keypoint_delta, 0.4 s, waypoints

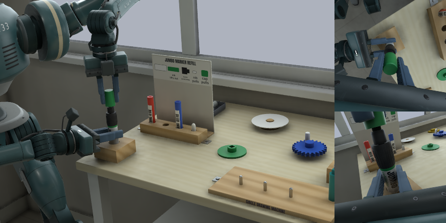R -187 606 1423, 85 9 52, 53 -1 -85, 25. L -193 504 1422, -1 100 -1, 97 1 22, 26. Base. Camera 1433, -3 36 93, 100 7 0

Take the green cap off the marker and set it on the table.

R499499500514500478487501521 L500474499475500496525500508 B500500500
